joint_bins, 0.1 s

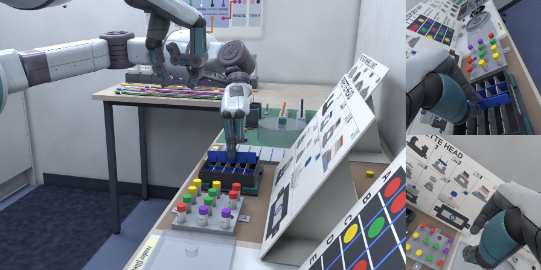R joints 148 21 -80 104 77 -98 82, 687 102 295, 0 0 -100, 100 0 0, 12, tips 22 35 153, 23 81 155, 8 54 93. L joints -39 112 75 92 133 -63 -62, 745 352 77, 6 -12 -99, -24 96 -13, 0, tips 21 -50 153, 25 -67 155, 9 -55 79. Torso joints 282. Camera 906 -564 407, -24 92 -30, 97 25 0

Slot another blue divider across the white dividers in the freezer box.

128 128 128 128 128 128 128 26 128 128 128 128 128 128 128 128 128 127 129 127 126 129 127 128 0 128 128 128 128 128 128 128 128 128 128
